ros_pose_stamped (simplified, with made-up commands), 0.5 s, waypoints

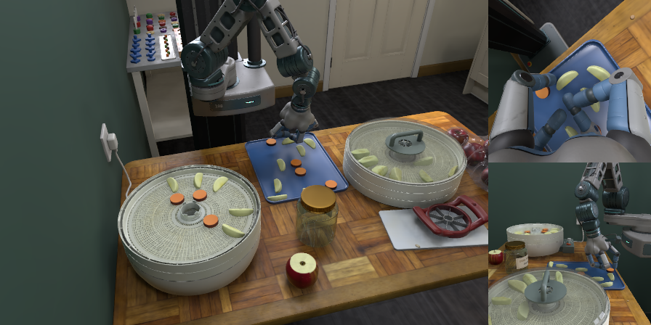R 303 212 45, -33 -4 -94, 93 14 -33, 23, tips 0 -45 158, 21 0 125, 0 -4 147, -21 0 125. Base. Camera 1352 -114 772, -79 12 -60, 18 98 -5
pose: {position: {x: 0.3033, y: 0.2122, z: 0.0451}, orientation: {x: -0.643, y: -0.747, z: 0.125, w: 0.113}}
gripper: {position: 0.0226}
thumb: {thumb_x: 0.0000, thumb_y: -0.0454, thumb_z: 0.1580}
index: {index_x: 0.0205, index_y: 0.0000, index_z: 0.1246}
middle: {middle_x: 0.0000, middle_y: -0.0038, middle_z: 0.1466}
ring: {ring_x: -0.0205, ring_y: 0.0000, ring_z: 0.1246}
base: {forward: 0.0000, left: 0.0000, turn_left: 0.000}

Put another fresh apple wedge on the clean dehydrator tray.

pose: {position: {x: 0.2955, y: 0.2176, z: 0.0391}, orientation: {x: -0.657, y: -0.734, z: 0.129, w: 0.116}}
gripper: {position: 0.0228}
thumb: {thumb_x: 0.0000, thumb_y: -0.0462, thumb_z: 0.1583}
index: {index_x: 0.0205, index_y: 0.0000, index_z: 0.1245}
middle: {middle_x: 0.0000, middle_y: -0.0042, middle_z: 0.1467}
ring: {ring_x: -0.0205, ring_y: 0.0000, ring_z: 0.1245}
